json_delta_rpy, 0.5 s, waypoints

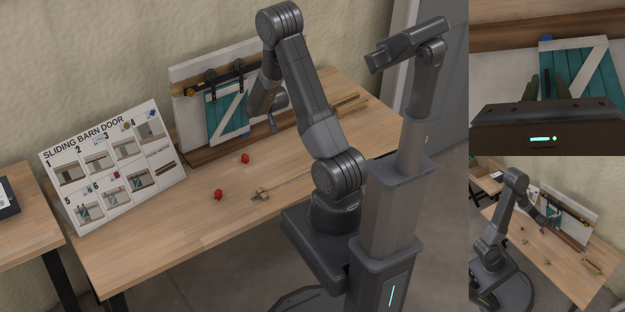R 623 -12 143, 71 6 -71, -8 100 1, 30. Base. Camera -846 713 1430, 68 -30 -67, -44 -90 -4

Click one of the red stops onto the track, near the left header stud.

{"arm": {"position": {"x": -109.6, "y": 16.1, "z": 35.0}, "rotation": {"roll": -3.7, "pitch": 18.4, "yaw": 8.5}, "grip": 0.34}}
